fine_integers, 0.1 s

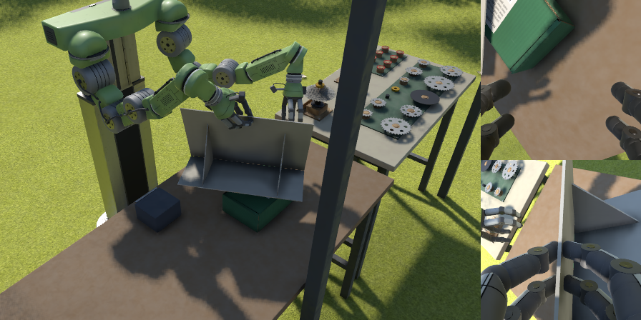R 655 -53 1192, 26 64 -73, 49 -73 -47, 0, tips 18 -5 146, 18 7 146, -18 7 146, -18 -5 146. L 623 278 1000, 24 -33 -91, -67 63 -40, 92, tips 19 54 147, 18 -54 146, -18 -54 147, -18 54 147. Base. Camera 1395 -1001 2002, -49 61 -63, 78 63 1
65513,-5259,119158,-24018,-5278,-5575,0,1848,-526,14590,1843,722,14591,-1842,728,14570,-1842,-517,14639,62313,27774,99973,-11652,27455,-6180,9226,1866,5405,14681,1842,-5421,14627,-1842,-5420,14652,-1842,5403,14684,0,0,0

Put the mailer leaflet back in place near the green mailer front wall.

65549,-5302,119201,-23993,-5262,-5560,0,1849,1769,13114,1842,-2578,12444,-1842,-2473,12566,-1842,2781,12425,62352,27749,99966,-11649,27457,-6148,9260,1866,5394,14632,1842,-5439,14621,-1842,-5381,14608,-1842,5397,14690,-440,1477,2
